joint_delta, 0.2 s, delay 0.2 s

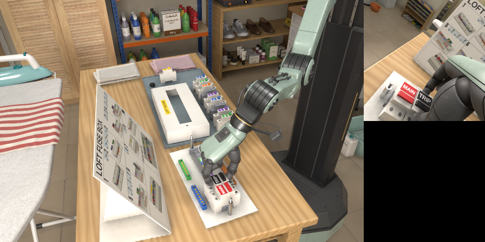R joints -19 34 74 -21 -78 35, 766 180 81, 1 1 -100, 96 -30 0, 22, tips 19 28 148, 20 85 150, 8 54 76, -13 52 67. Torso joints 686. Base. Camera 1196 627 735, -46 -66 -59, -80 60 -5

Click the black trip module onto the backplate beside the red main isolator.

R501496488499513505485t504533489i505467489m500500500r500499500 B500500500
